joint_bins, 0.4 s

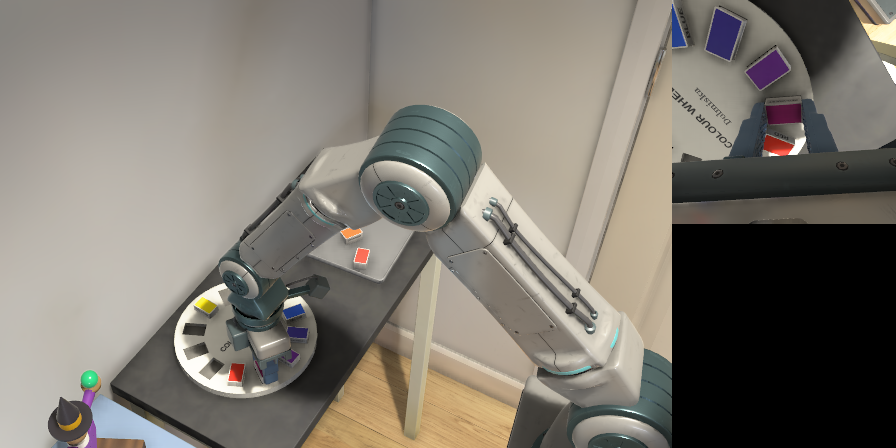R joints -3 37 -10 111 9 33 -58, 533 -40 35, 0 -1 -100, -72 69 -1, 32. Torso joints 499. Base. Camera 170 610 1086, 25 -65 -72, -93 -36 0

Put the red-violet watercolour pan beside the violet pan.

128 130 128 128 128 126 128 98 128 128 128 128
